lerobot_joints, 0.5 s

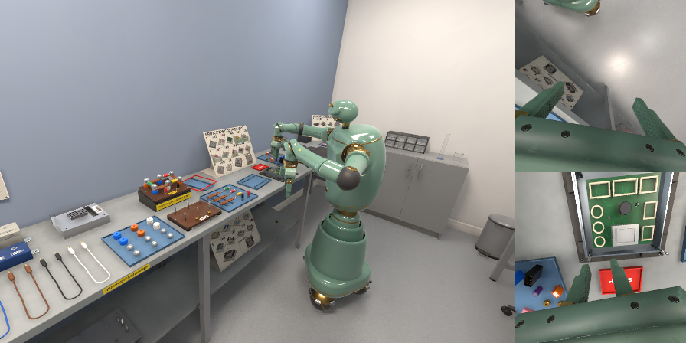R joints 98 53 -79 112 130 -120 125, 489 -245 100, 2 0 -100, 42 91 0, 32. L joints 101 72 -78 121 136 -122 92, 433 331 123, 0 0 -100, -1 100 0, 110. Torso joints 226. Base. Camera 535 1407 627, 4 -93 -37, -100 -7 7
{"right_j1.pos": 97.6, "right_j2.pos": 52.9, "right_j3.pos": -78.5, "right_j4.pos": 111.8, "right_j5.pos": 129.8, "right_j6.pos": -120.4, "right_j7.pos": 124.7, "right_grip.pos": 29, "left_j1.pos": 101.1, "left_j2.pos": 71.9, "left_j3.pos": -78.2, "left_j4.pos": 121.4, "left_j5.pos": 136.5, "left_j6.pos": -121.9, "left_j7.pos": 92.1, "left_grip.pos": 100, "t1.pos": 226.4, "forward.pos": 0.0, "left.pos": 0.0, "turn_left.pos": 0.0}

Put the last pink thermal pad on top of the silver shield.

{"right_j1.pos": 90.5, "right_j2.pos": 67.9, "right_j3.pos": -69.8, "right_j4.pos": 102.4, "right_j5.pos": 128.8, "right_j6.pos": -122.2, "right_j7.pos": 81.7, "right_grip.pos": 29, "left_j1.pos": 101.1, "left_j2.pos": 71.9, "left_j3.pos": -78.3, "left_j4.pos": 121.4, "left_j5.pos": 136.5, "left_j6.pos": -122.0, "left_j7.pos": 92.1, "left_grip.pos": 100, "t1.pos": 226.4, "forward.pos": -0.1, "left.pos": -0.1, "turn_left.pos": 0.0}
